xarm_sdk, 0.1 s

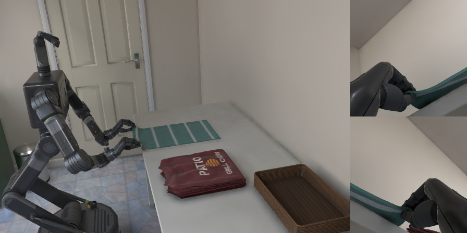R 446 -128 835, 98 0 -21, 21 0 98, 0, tips 16 36 125, 21 49 125, 3 46 125, -12 47 122, -27 49 109. L 442 126 835, 98 1 -21, -21 0 -98, 0, tips 16 -38 125, 22 -50 126, 2 -47 125, -12 -47 121, -28 -49 110. Base. Camera 382 -1808 1667, 16 91 -38, 98 -20 -7
right.set_servo_cartesian([446.4, -127.6, 834.8, 102.0, -0.1, 89.9])
right.set_gripper_position(0)
right.move_thumb(16.1, 36.4, 125.2)
right.move_index(21.3, 49.4, 125.3)
right.move_middle(2.6, 45.8, 124.9)
right.move_ring(-12.2, 47.1, 121.8)
right.move_little(-27.5, 49.0, 109.0)
left.set_servo_cartesian([442.5, 126.4, 835.2, -102.1, 0.2, -89.7])
left.set_gripper_position(0)
left.move_thumb(16.0, -37.9, 124.8)
left.move_index(21.5, -50.0, 125.6)
left.move_middle(2.3, -46.6, 125.3)
left.move_ring(-12.3, -47.2, 121.1)
left.move_little(-27.9, -48.8, 109.6)
base.move(0.0, 0.0, 0.0)

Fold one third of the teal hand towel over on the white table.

right.set_servo_cartesian([455.5, -128.3, 849.3, 109.6, -0.3, 89.9])
right.set_gripper_position(3)
right.move_thumb(19.6, 70.7, 108.8)
right.move_index(18.8, 30.3, 116.7)
right.move_middle(4.6, 38.1, 120.5)
right.move_ring(-12.2, 47.2, 121.8)
right.move_little(-27.1, 49.4, 108.7)
left.set_servo_cartesian([451.8, 126.7, 848.7, -109.7, -0.1, -89.7])
left.move_thumb(19.4, -71.1, 108.7)
left.move_index(18.8, -30.9, 116.5)
left.move_middle(4.7, -38.2, 120.6)
left.move_ring(-12.3, -47.3, 121.2)
left.move_little(-27.7, -49.7, 109.5)
base.move(0.1, 0.0, 0.0)
